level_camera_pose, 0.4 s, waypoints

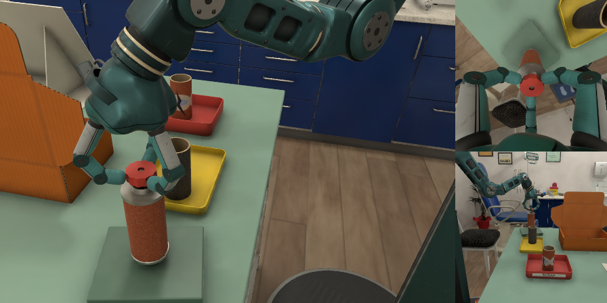R -100 301 373, 0 100 0, 95 0 31, 37, tips 0 -26 136, 23 14 136, -23 13 136. Base. Camera 1320, 2 56 83, 100 -4 0
R475575343500600500595500531037t500500500i500500500m500500500 B500500500

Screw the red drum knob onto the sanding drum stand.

R475576343500600500597500474018t500504497i494496496m506496496
